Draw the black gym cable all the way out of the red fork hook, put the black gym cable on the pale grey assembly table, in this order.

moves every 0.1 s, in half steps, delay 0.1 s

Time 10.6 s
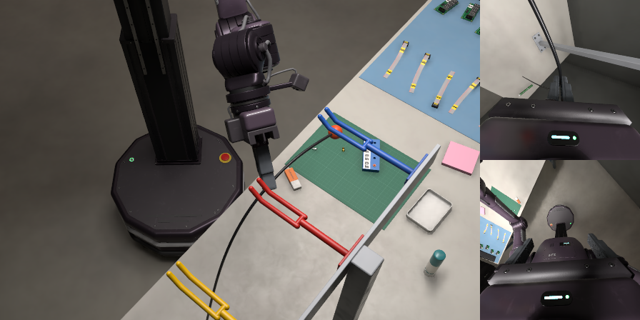C557 R415600449500600500400500500110e347575489 L506689359519568429523427436004e490707467

L530522503497480528500
L530522503497480530500
L528522503497478530500
L526526503499478528500
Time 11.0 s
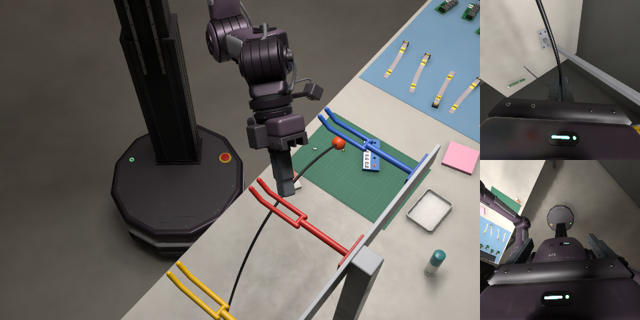C557 R415600449500600500400500500110e347575489 L513695359514570430549434444004e485708467

L526526503499478528500
L524530505499478528500
L518532509499478530500
L511536515499478530500
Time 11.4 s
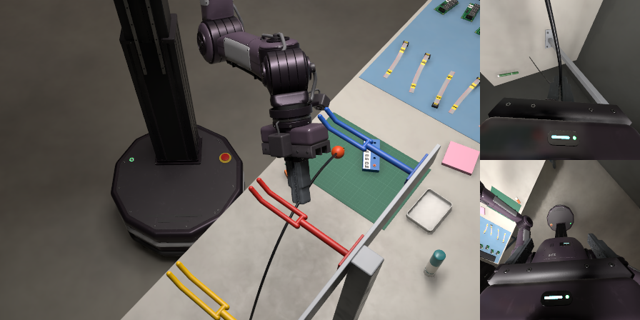C557 R415600449500600500400500500110e347575489 L519701359510572431572447455004e481708467

L503540520501478528500
L493552528501482524500
L482564533501486518500
L477578531501488516500
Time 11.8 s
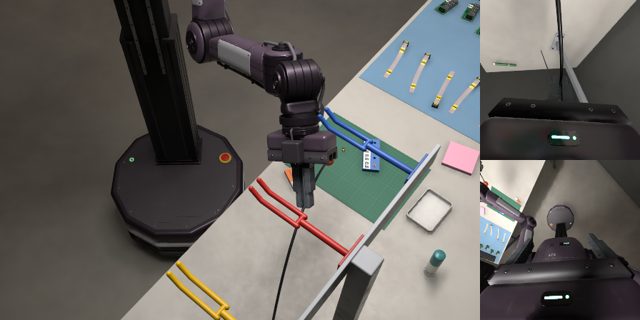C557 R415600449500600500400500500110e347575489 L520712363505574432588464468004e474710469

L471590521501488516500e466516536
L469600511501488516500
L470602505501488514500
L472602505501488514500e497512528
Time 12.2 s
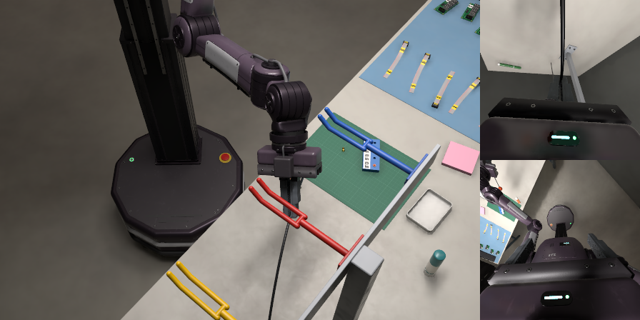C557 R415600449500600500400500500110e347575489 L515732367502575433594476476004e466714477

L472602505501488514500e509512526
L476602505501490514500e511508521
L478602505501490514500
L482598505501490512500
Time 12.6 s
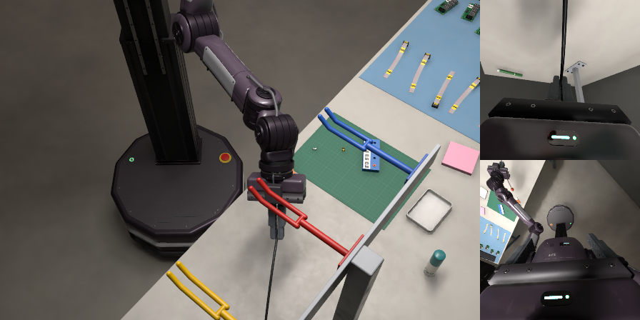C557 R415600449500600500400500500110e347575489 L509755367499576435598487484004e466716483

L480594503502492510500
L484586503502494508500
L490576504502494508500
L492564504
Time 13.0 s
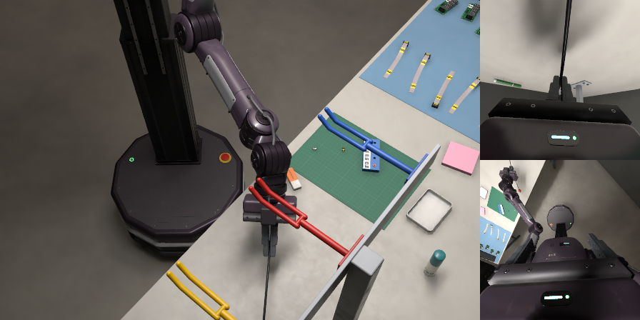C557 R415600449500600500400500500110e347575489 L505777368497576435599496490004e467716483

L494552504500496504500
L498538504
L496528504
L496518502
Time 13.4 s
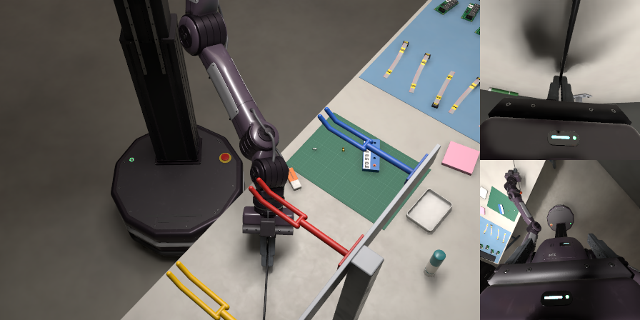C557 R415600449500600500400500500110e347575489 L504789368496576436600500493004e470715480

hold
hold
hold
hold
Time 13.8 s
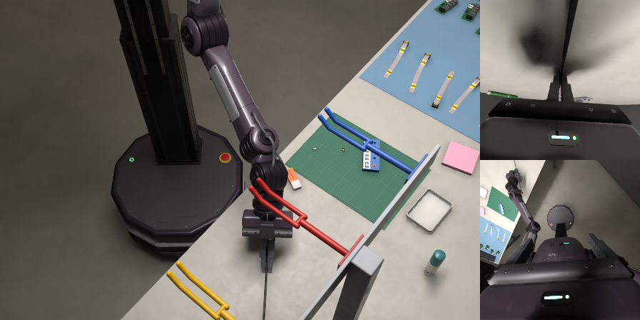C557 R415600449500600500400500500110e347575489 L504792368496576436600499493004e471715479

hold
L500498502
hold
L500496500
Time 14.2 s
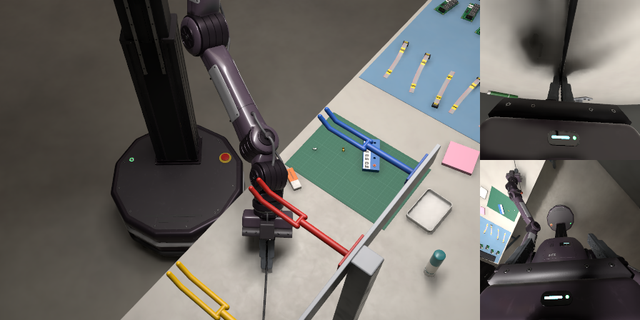C557 R415600449500600500400500500110e347575489 L504792368496577436600499493004e471715479

hold
hold
L500498502500500502526
hold
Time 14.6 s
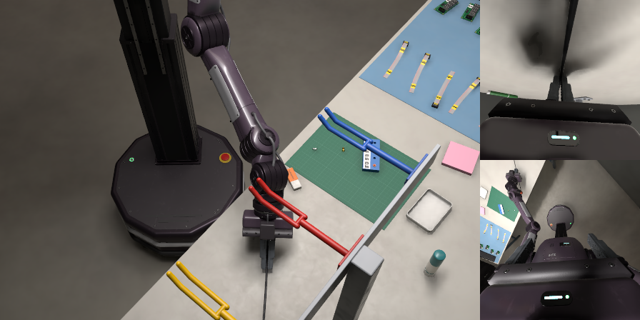C557 R415600449500600500400500500110e347575489 L504792367496577436600499493004e471715479

hold
hold
hold
hold
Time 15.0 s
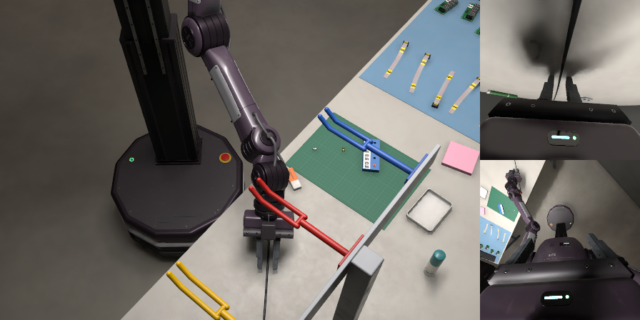C557 R415600449500600500400500500110e347575489 L504792367495577436600500493030e472715479

L498496504
L498482508
L499466514
L499444522e469506523
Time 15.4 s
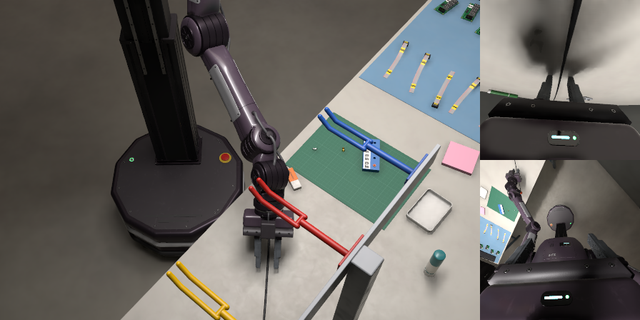C557 R415600448500600500400500500110e347575489 L504791368495577436600500493030e471715480

L497426530e470508535
L496416536e484512545
L496414540e500512550
L494418540500500500500e508512548
